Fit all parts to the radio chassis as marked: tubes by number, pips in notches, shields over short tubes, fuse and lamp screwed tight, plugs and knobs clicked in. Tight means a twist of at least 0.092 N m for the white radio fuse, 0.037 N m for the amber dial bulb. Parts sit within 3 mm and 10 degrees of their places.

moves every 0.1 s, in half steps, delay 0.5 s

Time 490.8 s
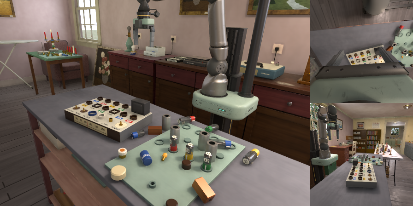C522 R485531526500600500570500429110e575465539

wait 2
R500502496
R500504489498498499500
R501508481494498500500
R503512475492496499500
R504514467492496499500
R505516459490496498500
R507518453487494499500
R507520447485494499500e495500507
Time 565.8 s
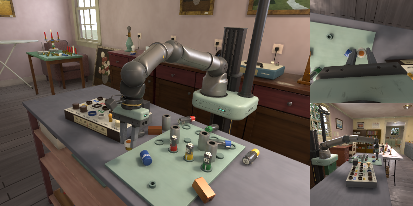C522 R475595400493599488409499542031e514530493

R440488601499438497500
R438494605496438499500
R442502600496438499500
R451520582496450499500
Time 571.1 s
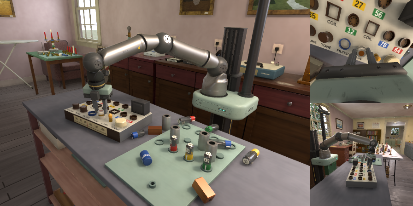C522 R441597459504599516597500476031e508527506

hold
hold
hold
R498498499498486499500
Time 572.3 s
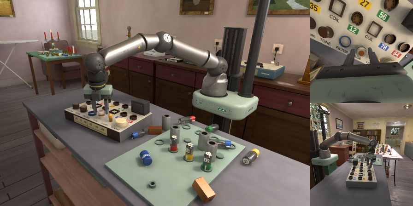C522 R441597458496599514596500528041e509522510

R499500497499390497500
R501500496500390496500
R504500500501390496500
R504502500501390496500
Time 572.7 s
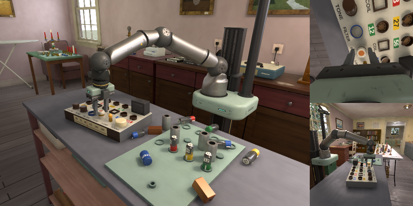C522 R441597458489599506552500585041e507519518

R502502501501392496500
R500502500501390496500
R500500500503390499500
R502500501503390499500
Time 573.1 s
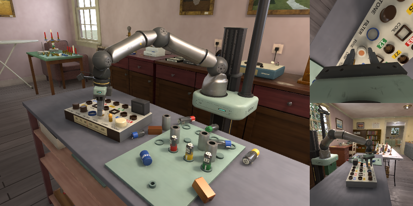C522 R441597457491600498471500596041e505521526

R502500501503390499500
R500502500504390500500
R500500500504390501500
R501502498504390501500
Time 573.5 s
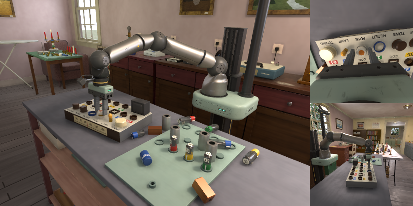C522 R441597458497600494409500542041e502527529

R500502500503390503500
R501502498503390503500
R499498502501390503500
R500500500501400503500
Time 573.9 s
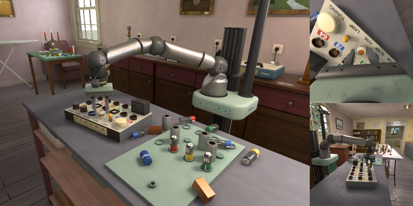C522 R441597458502600496408500460041e500532527

R500502500501418503500
R500500500501444503497
R499500502500476500500
R500500500500496500497
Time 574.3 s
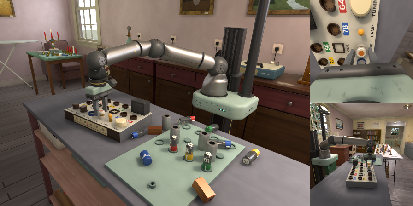C522 R441597458501600499469500405041e500535526

hold
R501498498500500500497
hold
R500500500500500500497
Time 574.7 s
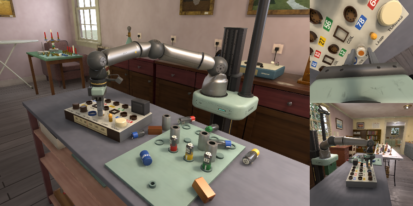C522 R441598458500600500512500401035e499535527

hold
hold
hold
R500500500500514500500
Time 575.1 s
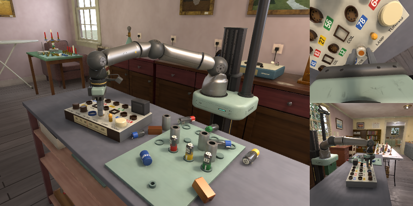C522 R441598458500600500512500401031e499535527

R500500500500540500500
R500500500500566500500
R500500500500586500500
R500500500500598500500
R500500500500602500500
R500500500500602500500
R500500500500600500500
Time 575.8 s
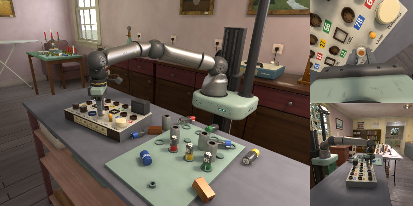C522 R441598458500600500491500400031e500535527

R500500500500600500500
R500500500500602500500
R500500500500602500500
R500500500500602500500
